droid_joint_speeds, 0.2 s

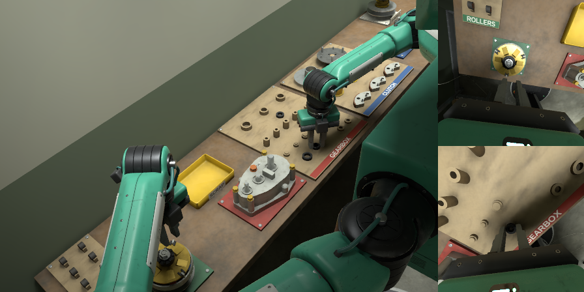R joints 73 53 -90 128 -107 85 -63, 425 -207 19, 0 0 -100, -67 -75 0, 23. L joints 94 76 -87 127 -85 95 51, 439 359 175, 0 0 -100, -1 -100 0, 19. Torso joints 611. Base. Camera -32 628 880, 54 -51 -67, -75 -66 -10

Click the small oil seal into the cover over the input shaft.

[0.00, 0.00, 0.00, -0.01, -0.01, 0.00, 0.00, 0.91, 0.00, 0.00, 0.00, 0.00, 0.00, 0.00, 0.00, 0.83, 0.000, 0.000, 0.000, 0.00]
